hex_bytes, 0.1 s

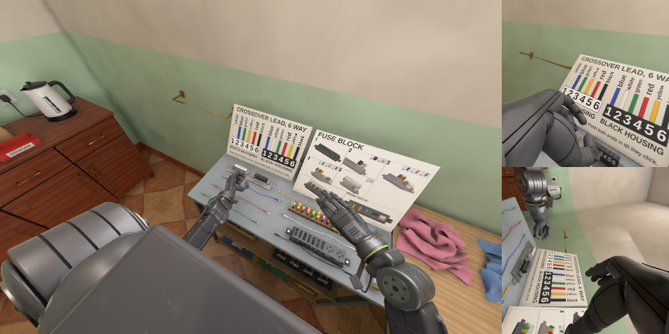R 233 456 213, 11 63 77, -70 -50 51, 81, tips 13 -10 103, 18 89 104, 3 90 105, -11 90 102, -24 88 86. L -18 583 417, 77 43 48, 40 26 -88, 7, tips 14 -25 90, 15 -54 92, 6 -36 62, -8 -34 55, -18 -33 50. Base. Head 29 50. Camera 699, 0 77 64, 100 0 0

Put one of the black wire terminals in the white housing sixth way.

8038037FD8008008000008008008008008008008008008008008008008008008008368F381676873D8CAEC37FF7F680D800800800800800800800800800800800800800800800800800
